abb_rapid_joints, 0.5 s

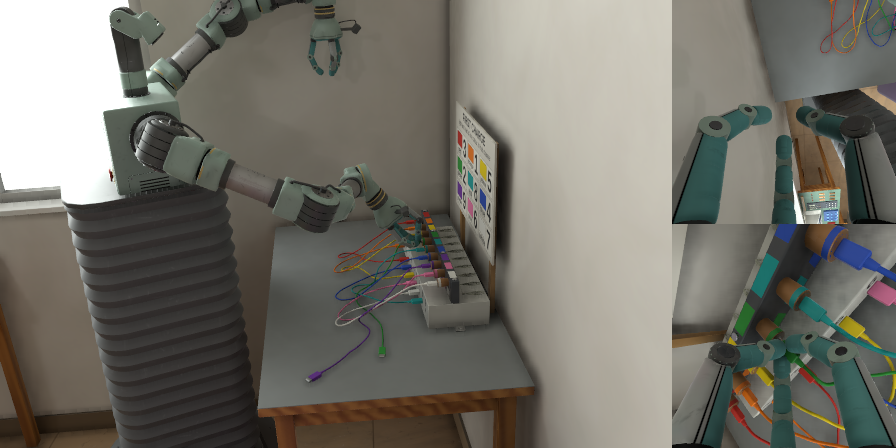R joints 60 28 -75 83 53 -90 -77, 671 -214 113, 59 -21 -78, -74 26 -62, 4, tips 0 -7 142, 11 4 144, -11 4 143. L joints 129 11 -132 44 -84 122 -110, 599 177 528, 0 0 -100, 0 -100 0, 30, tips 0 23 147, 20 -11 147, -20 -11 147. Torso joints 444. Camera -118 -1737 902, 32 86 -39, 93 -37 -7
T_ROB_R: MoveAbsJ [60.2,28.4,-74.9,82.7,53.2,-90.0,-76.6], vmax, fine, tool0;
T_ROB_R: g_MoveTo 4.3;
T_ROB_R: Set_thumb [0.0,-6.7,141.8];
T_ROB_R: Set_index [11.0,4.1,144.0];
T_ROB_R: Set_middle [-11.4,4.0,143.5];
T_ROB_L: MoveAbsJ [129.1,10.7,-131.5,43.9,-84.0,122.1,-109.8], vmax, fine, tool0;
T_ROB_L: g_MoveTo 29.6;
T_ROB_L: Set_thumb [0.0,22.8,146.9];
T_ROB_L: Set_index [19.6,-11.3,146.7];
T_ROB_L: Set_middle [-19.9,-11.5,146.6];
Set_torso [444.3];

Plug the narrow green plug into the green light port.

T_ROB_R: MoveAbsJ [59.2,28.3,-75.7,83.1,47.9,-89.2,-74.3], vmax, fine, tool0;
T_ROB_R: g_MoveTo 4.1;
T_ROB_R: Set_thumb [0.0,-2.1,139.1];
T_ROB_R: Set_index [-15.8,-2.4,126.1];
T_ROB_R: Set_middle [14.9,-2.5,126.4];
T_ROB_L: MoveAbsJ [128.9,10.4,-131.7,43.3,-84.0,122.3,-110.1], vmax, fine, tool0;
T_ROB_L: g_MoveTo 30.5;
T_ROB_L: Set_thumb [0.0,23.0,146.5];
T_ROB_L: Set_index [20.2,-11.8,146.7];
T_ROB_L: Set_middle [-20.1,-11.8,146.7];
